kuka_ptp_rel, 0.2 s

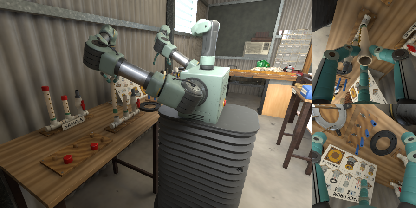R joints 120 -7 82 74 10 140 -37, 463 -440 344, 0 0 -100, 0 100 0, 142, tips 0 -82 147, 71 41 147, -71 41 147. L joints 116 24 -87 81 -119 135 69, 508 119 297, 0 1 -100, 53 85 1, 19, tips 0 19 145, 13 -8 144, -15 -9 145. Torso joints 251. Base. Camera -128 761 482, 45 -82 -35, -87 -49 0

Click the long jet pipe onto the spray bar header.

R: PTP_REL {A1 0.01, A2 0.06, A3 0.01, A4 0.00, A5 0.02, A6 -0.03, A7 -0.03}
L: PTP_REL {A1 -0.62, A2 0.04, A3 0.36, A4 0.46, A5 -0.07, A6 -0.54, A7 0.81}
L: GRIP(15.6)
L: SET_middle({middle_x 0.5, middle_y 1.2, middle_z -0.6})
